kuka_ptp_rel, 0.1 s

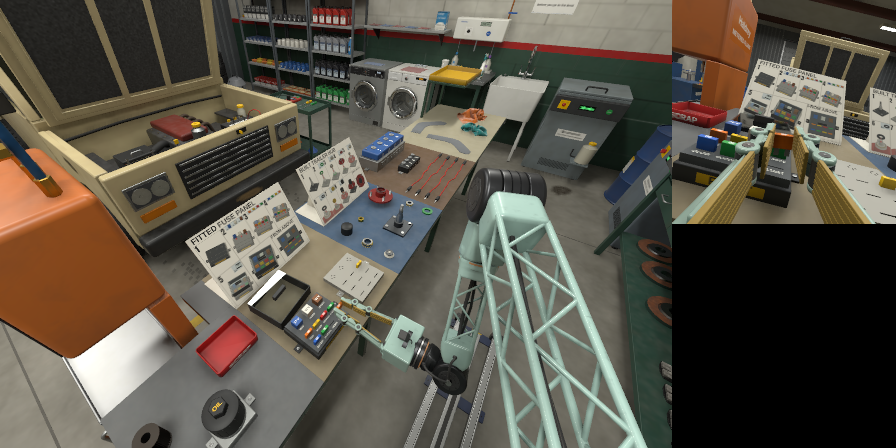R joints -22 80 130 108 99 -34, 430 510 97, -5 100 -2, 99 5 10, 28. Torso joints 295. Camera 47 260 872, 60 44 -67, 59 -80 0

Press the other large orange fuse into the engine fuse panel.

PTP_REL {A1 -0.23, A2 0.36, A3 0.02, A4 0.64, A5 0.29, A6 0.58}
GRIP(0.0)
